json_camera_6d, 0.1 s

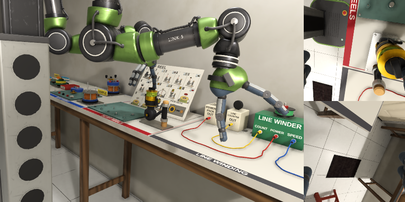R 239 52 564, 47 88 -6, 85 -47 -24, 126, tips 0 -75 146, 12 74 147, -12 74 147. L -36 -74 1062, -19 98 6, 62 8 78, 126, tips 0 81 143, 12 -74 147, -12 -74 147. Base. Camera 338, 7 -98 -21
{"right": {"position": [0.239, 0.052, 0.564], "rotation": [0.241, -0.062, 0.969, 0.850, -0.468, -0.242], "gripper": 0.126, "thumb": [0.000, -0.075, 0.146], "index": [0.012, 0.074, 0.147], "middle": [-0.012, 0.074, 0.147]}, "left": {"position": [-0.036, -0.074, 1.062], "rotation": [-0.757, -0.189, 0.626, 0.624, 0.075, 0.777], "gripper": 0.126, "thumb": [0.000, 0.081, 0.143], "index": [0.012, -0.074, 0.147], "middle": [-0.012, -0.074, 0.147]}, "base": [0.000, 0.000, 0.000]}

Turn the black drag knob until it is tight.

{"right": {"position": [0.239, 0.052, 0.563], "rotation": [0.241, -0.063, 0.968, 0.850, -0.467, -0.242], "gripper": 0.126, "thumb": [0.000, -0.075, 0.146], "index": [0.012, 0.074, 0.147], "middle": [-0.012, 0.074, 0.147]}, "left": {"position": [-0.037, -0.069, 1.053], "rotation": [-0.741, -0.186, 0.645, 0.640, 0.094, 0.762], "gripper": 0.123, "thumb": [0.000, 0.066, 0.149], "index": [0.012, -0.074, 0.147], "middle": [-0.012, -0.074, 0.147]}, "base": [0.000, 0.000, 0.000]}
